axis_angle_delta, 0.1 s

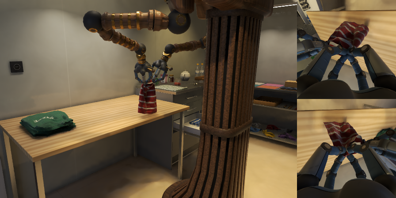R 539 -41 1089, 27 40 -88, 64 60 47, 8, tips 0 -15 173, 13 -2 173, 0 12 172, -12 -3 171. L 540 52 1087, 26 -41 -87, -63 61 -47, 3, tips 0 13 175, 11 2 173, -3 -9 172, -10 2 172. Base. Camera -622 1185 1319, 69 -69 -22, -71 -70 0

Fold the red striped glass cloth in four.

right position: 0.0 0.0 0.0; rotation: 0.79 -0.59 0.13 0.1; gripper: 0.0; thumb: 0.0 2.0 -1.4; index: -3.0 0.1 -2.2; middle: 0.0 -2.9 -2.2; ring: 2.7 0.3 -2.0
left position: 0.0 0.0 0.0; rotation: 0.59 -0.74 0.32 0.1; gripper: 0.0; thumb: 0.0 -2.2 -1.6; index: -2.9 -0.1 -2.3; middle: 0.3 2.7 -2.2; ring: 2.9 -0.2 -2.4
base: 2.5 4.2 -0.1
